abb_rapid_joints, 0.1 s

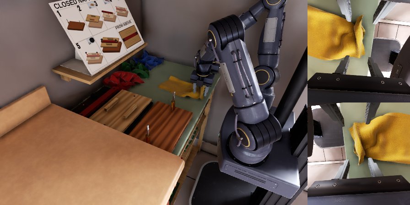R joints 19 12 12 126 -21 43 -82, 339 -244 50, 0 15 -99, 100 0 0, 51. L joints -42 47 8 100 -20 44 -26, 338 -136 50, 0 -15 -99, -100 0 0, 50. Torso joints 438. Base. Camera 161 797 680, 35 -71 -61, -89 -45 1
T_ROB_R: MoveAbsJ [19.0,11.6,11.7,125.6,-20.6,43.2,-82.3], vmax, fine, tool0;
T_ROB_R: g_MoveTo 50.5;
T_ROB_L: MoveAbsJ [-42.2,46.8,8.5,99.9,-19.8,44.1,-26.0], vmax, fine, tool0;
T_ROB_L: g_MoveTo 50.2;
Set_torso [438.0];
Set_base [0.0,0.0,0.0];

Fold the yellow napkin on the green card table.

T_ROB_R: MoveAbsJ [18.8,9.4,12.6,121.9,-18.1,49.1,-84.4], vmax, fine, tool0;
T_ROB_L: MoveAbsJ [-41.1,44.4,9.5,97.6,-18.8,48.8,-27.9], vmax, fine, tool0;
Set_base [0.0,0.1,0.0];
